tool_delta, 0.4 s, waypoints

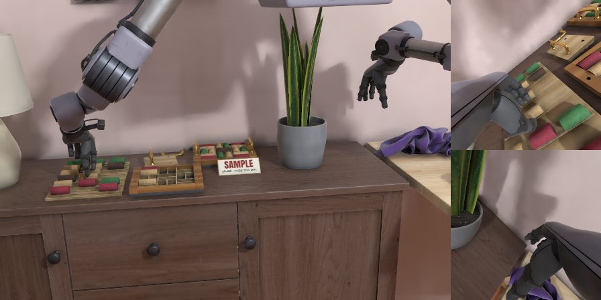R 434 313 1485, -1 100 0, -28 0 96, 96, tips 15 -12 123, 26 105 124, 5 106 125, -16 106 122, -40 102 103. L -402 453 1347, 0 100 0, 8 0 -100, 36, tips 15 -21 124, 23 -72 126, 5 -72 126, -11 -40 66, -27 -38 59. Base. Camera 499, -1 29 96, 100 3 0

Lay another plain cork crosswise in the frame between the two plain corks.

R500500500500500500500 L500501519500500500488t500495500i499507500m500507500r500501500l500500500 B500500500
